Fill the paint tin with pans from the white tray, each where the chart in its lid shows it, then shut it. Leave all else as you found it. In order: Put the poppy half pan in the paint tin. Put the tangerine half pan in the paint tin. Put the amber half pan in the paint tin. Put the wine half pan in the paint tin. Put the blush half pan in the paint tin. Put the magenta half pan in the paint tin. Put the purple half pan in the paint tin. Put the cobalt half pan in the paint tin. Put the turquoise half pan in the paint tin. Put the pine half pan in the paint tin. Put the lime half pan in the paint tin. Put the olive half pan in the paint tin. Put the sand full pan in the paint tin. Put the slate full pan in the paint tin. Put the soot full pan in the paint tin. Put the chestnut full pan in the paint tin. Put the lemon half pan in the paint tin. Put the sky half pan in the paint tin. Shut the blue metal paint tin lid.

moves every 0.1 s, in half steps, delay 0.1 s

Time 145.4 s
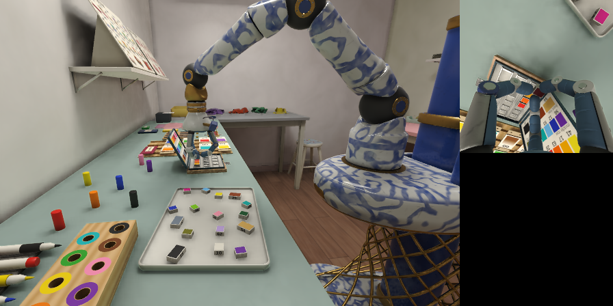C517 R474555426499600499401499486015t500485631i515506633m485505633e541458397

R485512599
R487516585
R491522567
R493522544
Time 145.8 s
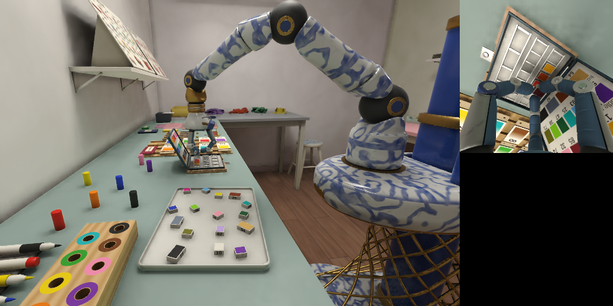C517 R471559444499600500401499486015t500485631i515506633m485505633e536464408

R497518526
R499514510
R500510504
hold
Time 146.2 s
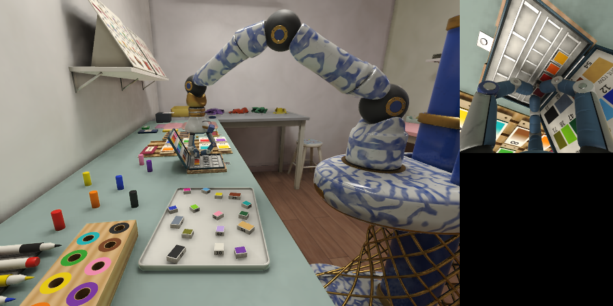C517 R471562448499600500401499485015t500485631i515506633m485505633e535466410

hold
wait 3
R500502500500498500500
R500506500500496500500
R500508500500496500500
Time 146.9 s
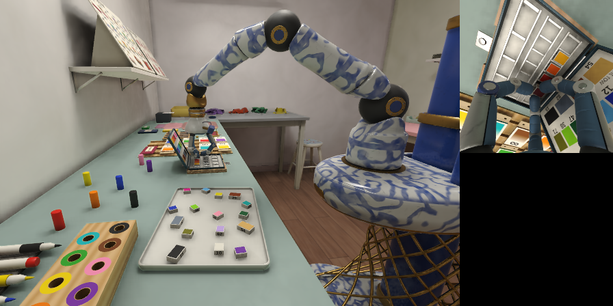C517 R471563448499600500401499485015t500485631i515506633m485505633e535467410

R500508500
R500508500
R500506500
R500504500
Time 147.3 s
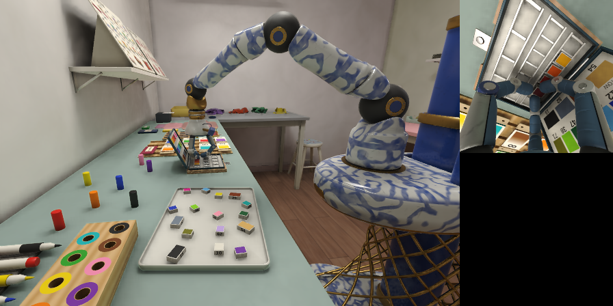C517 R471564448499600500401499483015t500485631i515506633m485505633e534467410

hold
hold
hold
Rt500499500i496500498m505501497
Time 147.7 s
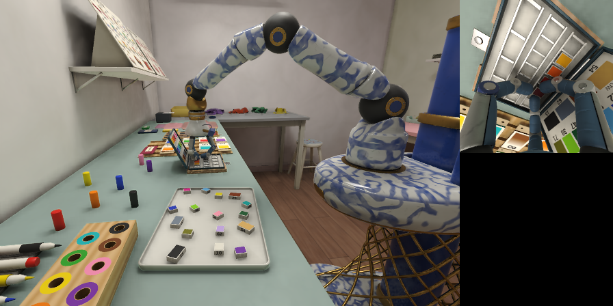C517 R471565448499600500401499483015t500485631i514506632m485505633e534467410

Rt500497501i499502499m501503499
Rt500496502i502503500m499504500
Ri502504500
Rm499503500
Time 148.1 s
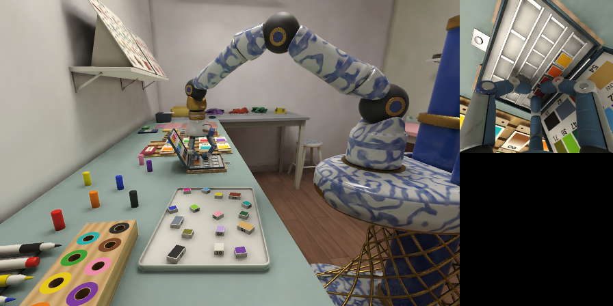C517 R471565448499600500401499483020t500482633i516509632m484509633e534467410

Rm499501500
R496494500i501502501
R494488499t500503500i499500501m502498500
R492490499t500505500i496498501m504497500
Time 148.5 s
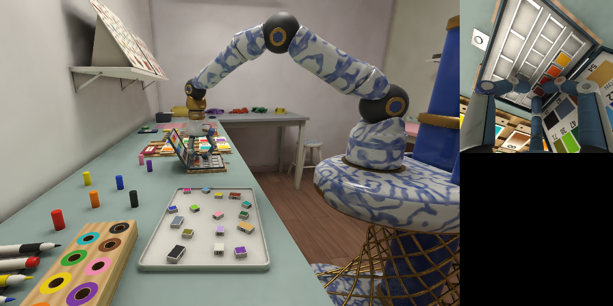C517 R470563448499600500401499483020t500483633i516510633m485509633e534467410

R492494499t500505500i496497500
Rt500505500i496497500m504497500
R498500500t500504500i495497500m505497500
Rt500500499i498499499m502499499
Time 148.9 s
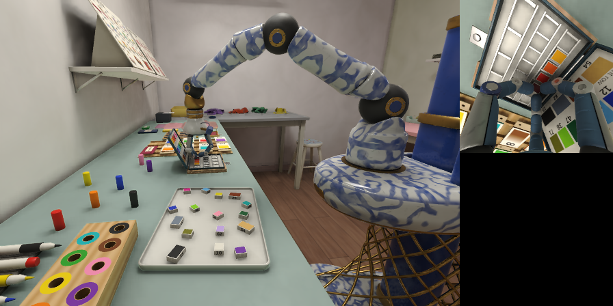C517 R469563448499600500401499483010t500488633i512507633m489506633e534468410

R500502500t500502498i495497497m505498497
R500502500t500500499i499499499m501500499
R500502500t500503499i497498498m503498498
R500502500t500503499i497498498m503498498
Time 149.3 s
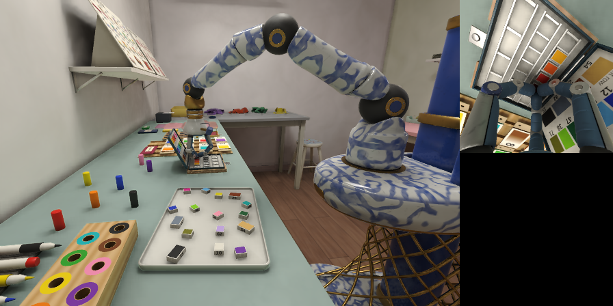C517 R469563448499600500401499483004t500489631i509505631m492505631e534468410

R500504500
R500508500t500500502i501500502m499501502
R500510500t500500501i500500501m500500501
R500510500t500502499i497499499m503499499
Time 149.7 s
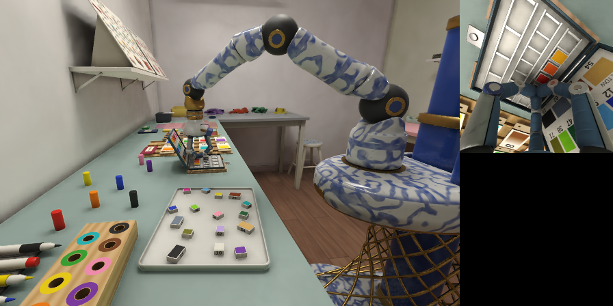C517 R469564448499600500401499483001t500491632i507504631m493504630e533469410

R500514500t500499501i501501502m498501502
Rt500498502i502501503m498502503
Rm497503504
Ri502502504
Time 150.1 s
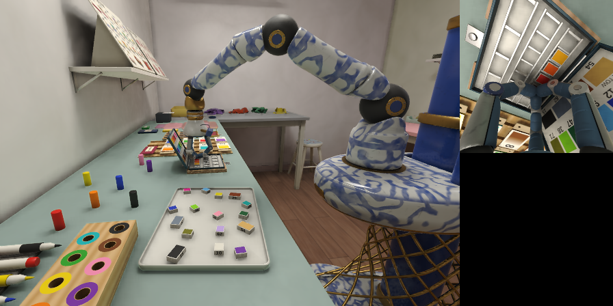C517 R469565448498600500401499483001t500491631i507504631m493504631e533469411

Rt500497503i503502504m497503504
Ri503502504
Rt500497503m497503504
R500504500m496503504
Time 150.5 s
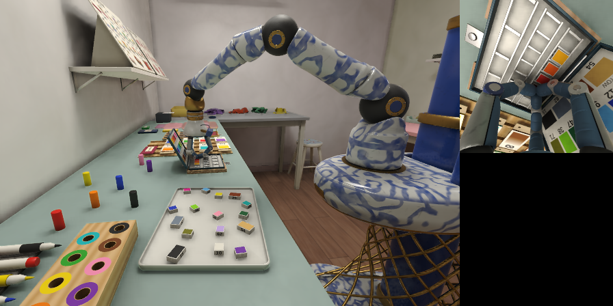C517 R469565448499600500401499483002t500491632i507504632m492505632e533469411

R500498500t500497503i504503504
R500496500
R502494498
hold
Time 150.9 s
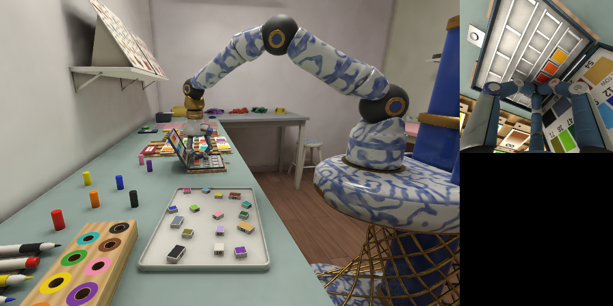C517 R469564448499600500401499483008t500488635i510506635m489507635e534468410

R500502500t500501499i500500499m501499499
R500508500t500502498i498499498m502498498
R500510500i498498497m502498497
R500512500i498499498m502498498
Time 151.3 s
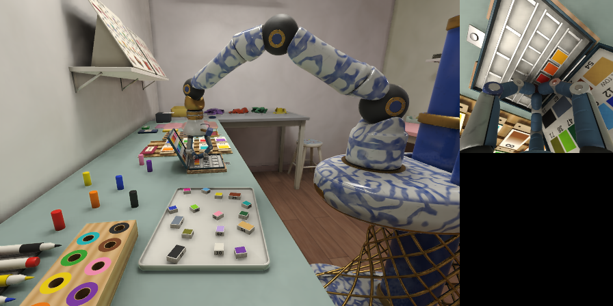C517 R469564448499600500401499483005t500490633i509506633m491505633e533469410

R500512500i499499499
hold
hold
R500494498t500495501i503502501m497502501
R503480492t500488502i509505501m491506501
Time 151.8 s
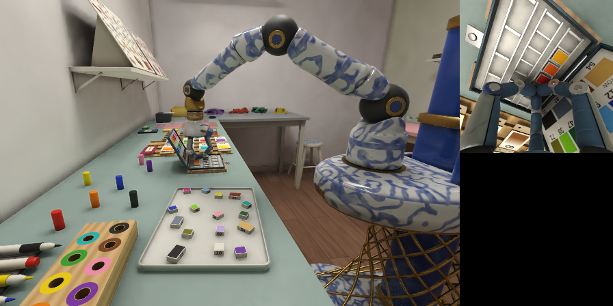C517 R469565448499600500401499483004t500490632i509505632m492505632e533469411

R510468467500494500500t500486501i511506501m489507501e515474471
R519464438502488500500t500492500i508505500m492505500
R525470412502484500500m496502500
R528480402500480498500t500501500i501501500
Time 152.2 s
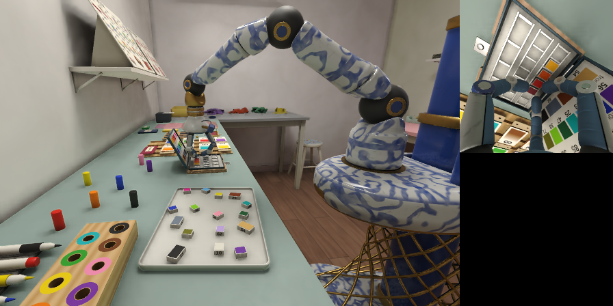C517 R471559439498600501402499478026t500478633i518510632m482511632e538461403

R529488398498478498500t500501500
R529492396500478498500
R531494397500476500500
R529496396500476500500
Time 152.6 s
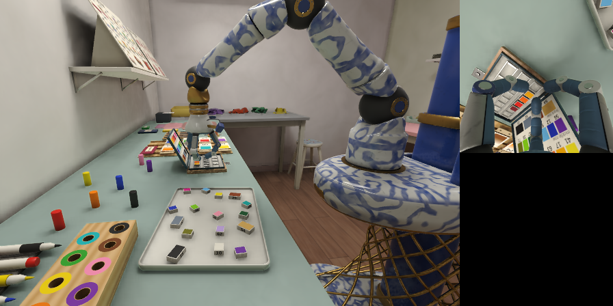C517 R478556415499600501408499461027t500479633i519511632m482511632e546453393

R529500396498476498500
R529502396498476498500
R529504396500474498500e527488459
R529504398500476500500e525492456
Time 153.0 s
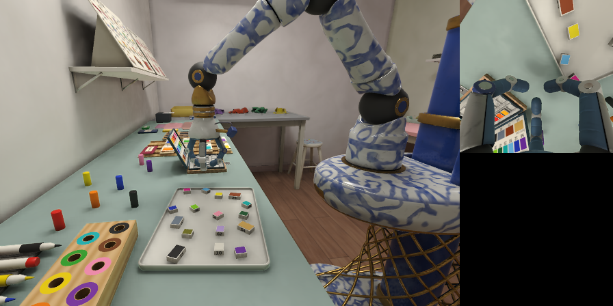C517 R484557396499600500415499447027t500479633i519511632m482511632e552449385

R529506398500476500500
R531508399498478498500
R529510400498480498500
R528514406500482500500
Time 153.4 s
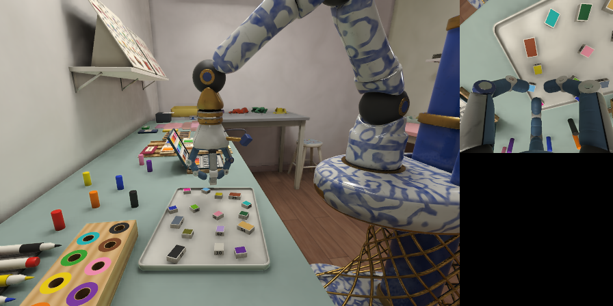C517 R490558375499600500425500434027t500479633i518511632m482511632e557449377

R525516420500486500500
R519516436500492500500
R511514457498496500500
R507512473
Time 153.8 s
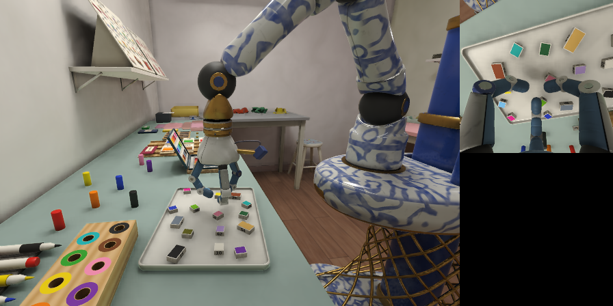C517 R494561359499600501431500428027t500479633i519511632m482511632e558450372

R503510486
R503508494
hold
hold
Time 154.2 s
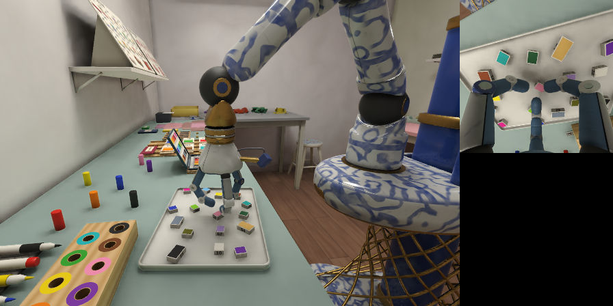C517 R495563356499600500431499427027t500479633i518511632m482511632e558451371

hold
hold
R500500500
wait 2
R500508502
R498514504
R498516502
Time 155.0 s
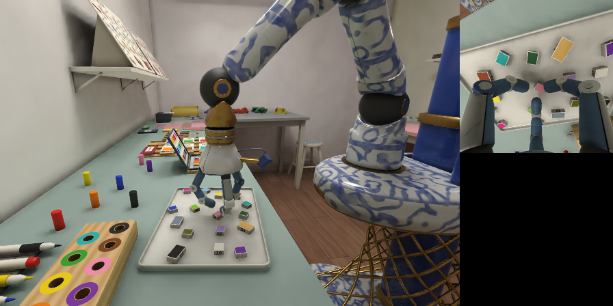C517 R495565357499600500431499427027t500479633i518511632m482511632e557451371

R500512500t500503500i498499500m502499500
R500508500t500505500i496498500m504498500
hold
Rt500504500i496497500m504498500
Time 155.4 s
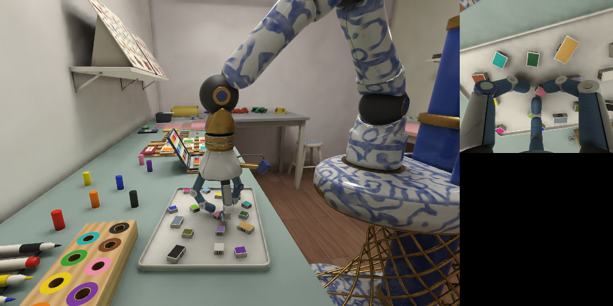C517 R495567357499600500431499427020t500483633i516509632m484509633e556452370

R500500500t500504500i496497500m504497500
Rt500500499i498499499m502499499
Rt500501498i496498497m504498497
Rm505498496
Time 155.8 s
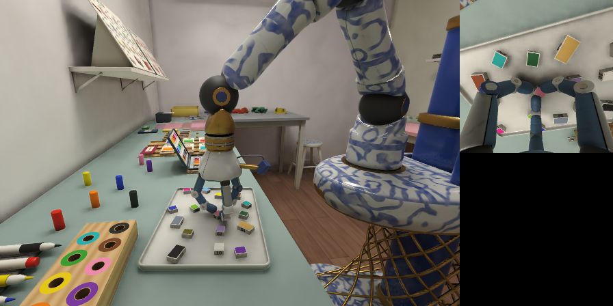C517 R495567357499600500431499427016t500485632i515508633m485508633e556452370

hold
hold
hold
hold
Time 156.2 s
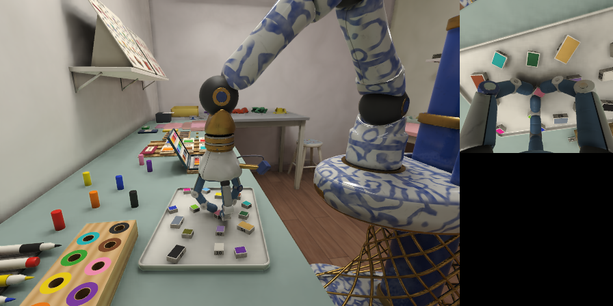C517 R495567357499600500431499427015t500486631i515506632m485506632e556452370

R500486504
R497470512
R490462539500506500500
R483464569500512500500
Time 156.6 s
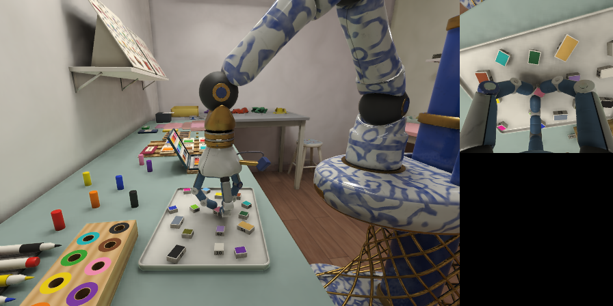C517 R494563358499600500431499427015t500486631i515506632m485506632e557450373

R476470592500516500500e499488532
R475476602500520500500
R473482606500522500500
R472486608502524500500
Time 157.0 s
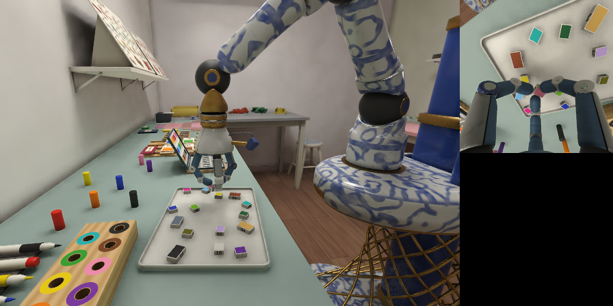C517 R490557377499600499422499437015t500486631i515506632m485506632e556448380

R472490608502524500500
R472492608500524500500
R472494608500526500500
R473496606500526500500
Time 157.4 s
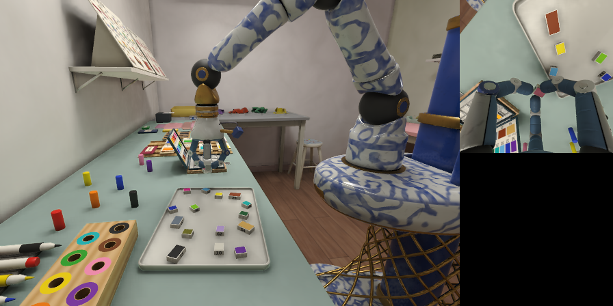C517 R484555400499600499413499451015t500486631i515506632m485506632e551450389

R473498606502526500500
R472500610502524500500e466526537
R472502608500524500500e464530538
R473506606500524502500
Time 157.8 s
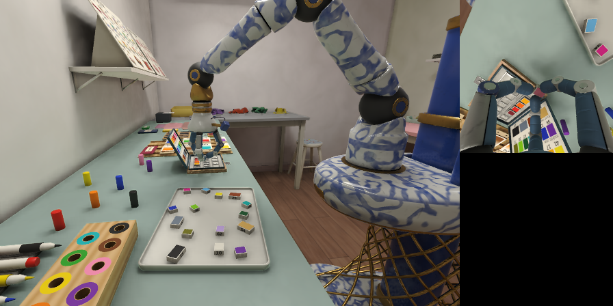C517 R478555422500600500405500468015t500486631i515506632m485506632e544455397

R473510606502522502500
R475514602502518500500
R477516586500514500500
R483520569500510502500
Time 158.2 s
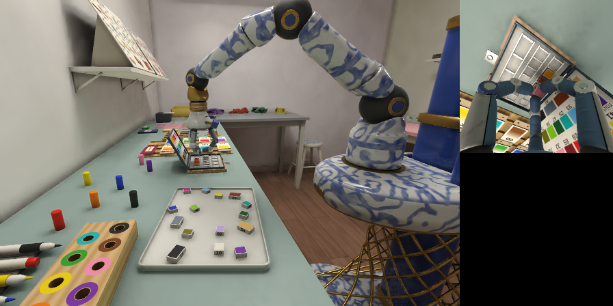C517 R473557444500600500402500482015t500486631i515506632m485506632e537464408

R489520547
R493518529
R497512512
R500508504
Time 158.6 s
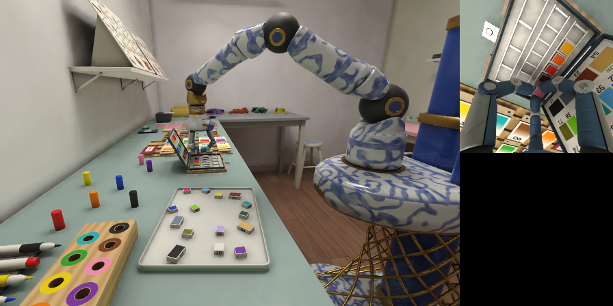C517 R470561453499600500401499485015t500486631i515506632m485506632e534468413

R500504500
hold
hold
hold
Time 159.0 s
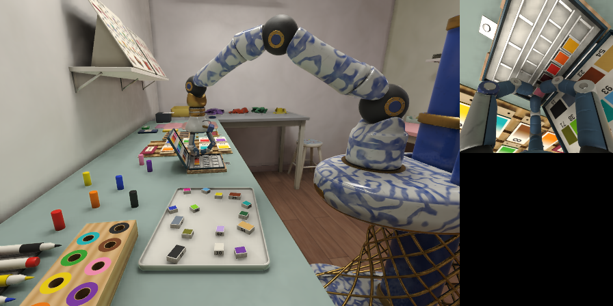C517 R470562453499600500401499485015t500486631i515506632m485506632e534468413

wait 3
R500502500500502500500
R500506500
R500508500500502500500
R500508500
R500508500
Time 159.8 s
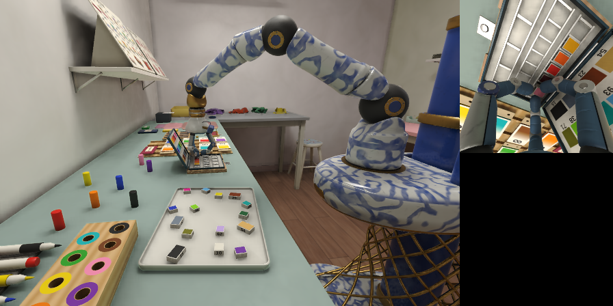C517 R470563453499600500401499487015t500486631i515506632m485506632e534469413

R500508500
R500506500
hold
hold
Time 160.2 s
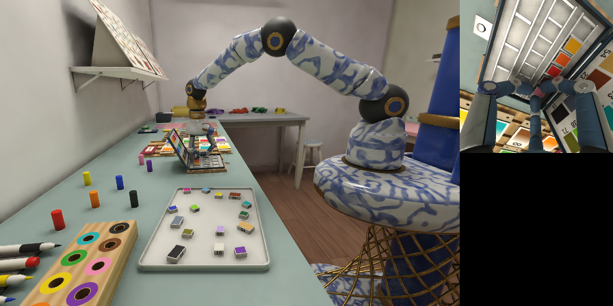C517 R470565453499600500401499487015t500486631i515506632m485506632e533469413

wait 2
Ri496500498m504500498
Rt500498501i499501499m501501499
Rt500495501i501503500m498503500
Rt500495502i502503501m498503501
Ri502503501m497503501
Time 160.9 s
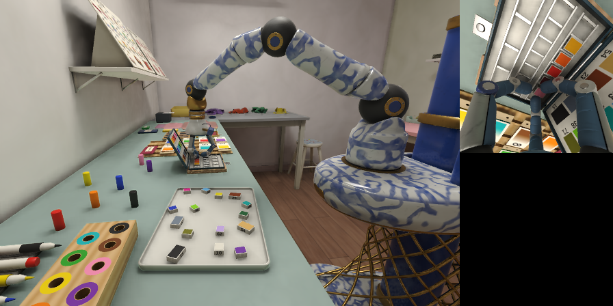C517 R470565453499600500401499487020t500482632i516509632m484508632e533469413

Rm498501501
R498496500m499501500
R496490500t500501500i500500501m501500500
R492490499t500506500i496497500m505498500
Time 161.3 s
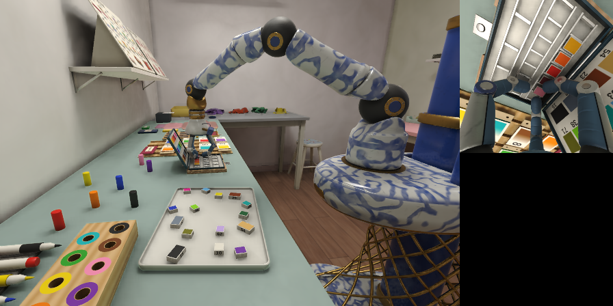C517 R470564453499600500401499487023t500481633i517510633m483510633e533469413

R490494501
Ri495497500m504497500
Rt500504500i495497500m504497500
R500500498t500504500i495498500m504497500
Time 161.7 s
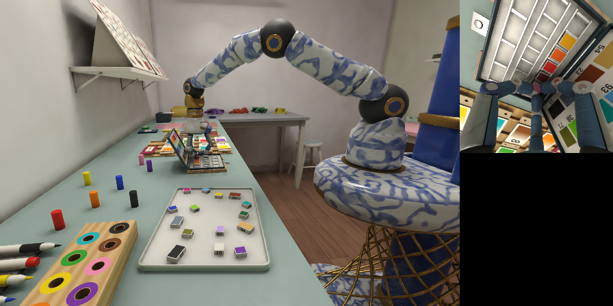C517 R468563453499600500401499487011t500487633i512507633m488507633e533470413

Rt500502499i497498498m503498498
R500502500t500502500i498499500m502499500
Rt500502499i497498498m503499498
R500502500t500504498i495497497m505498497
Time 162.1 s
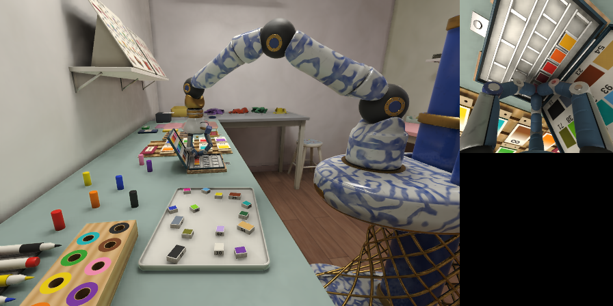C517 R468563453499600500401499487004t500490632i509505632m491505632e533470413

R500502500t500501500i500500501m500500501
R500506500t500499501i501501501
R500510500i502501501
R500512500
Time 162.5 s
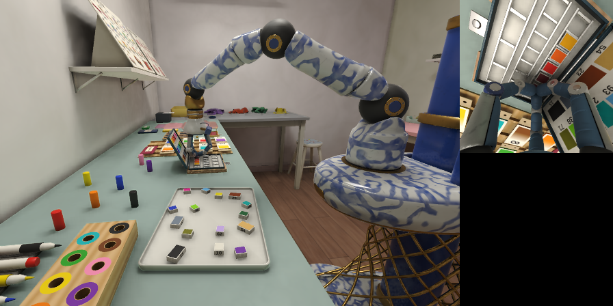C517 R468564453498600500401499487002t500491632i507504631m492504631e533470413

R500514500i502501501
R500516500i502502502
Rt500499501
hold
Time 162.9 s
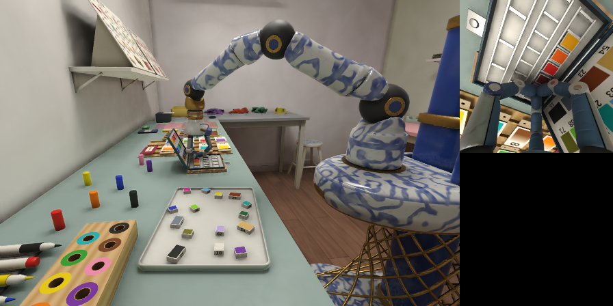C517 R468565453499600500401499487002t500491631i508504631m492505631e532471413

Rt500498502i502502503m498501503
Rt500497502i503502503m497502503
R500498498t500490502i509506503m491505503
R502482496t500483502i515509502m485509502
R507468475t500484501i516509501m484509501
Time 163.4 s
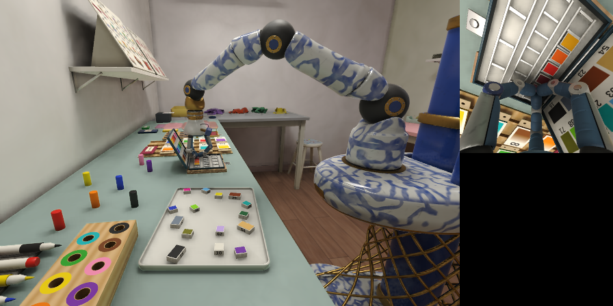C517 R468564453499600500401499487011t500486633i512507633m489507633e533470413

R513458439500498500500t500495500i506503500m493504500e519462454
R514466409500494498500t500502499i500500499m500500499
R511478393500494498500i497498499m504498499
R510488388500494500500i497498499
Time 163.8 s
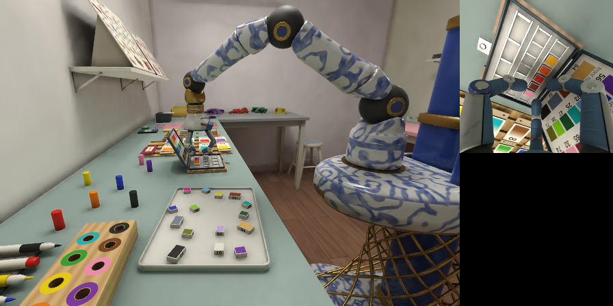C517 R471557439499600500401499484031t500477633i521512633m479512633e538462402

R510494384500492500500
R508500384500492498500
R506504384498494498500
R504510386498494498500
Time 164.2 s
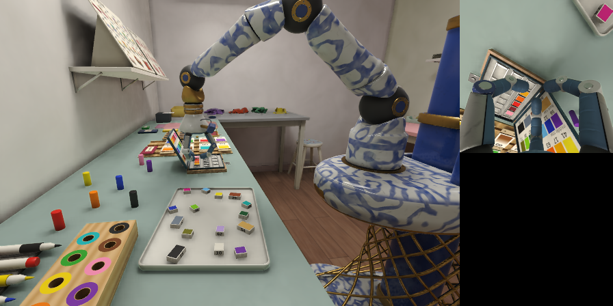C517 R472557412499600500402499479027t500478632i518511632m481511633e542458391

R504512388500492500500
R503516398500494500500e507506449
R503518412498496500500e505510456
R501520436
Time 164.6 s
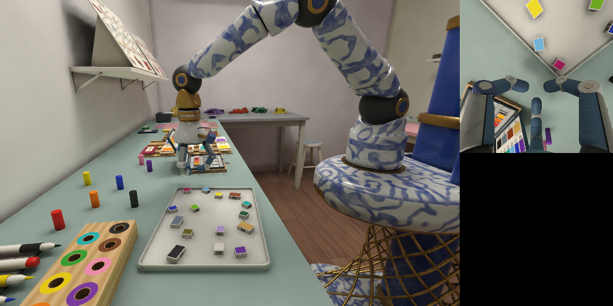C517 R473560391499600500403499475027t500478632i518511632m481511633e544459380

R498518458
R498514478
R499510490
R498506498500498500500
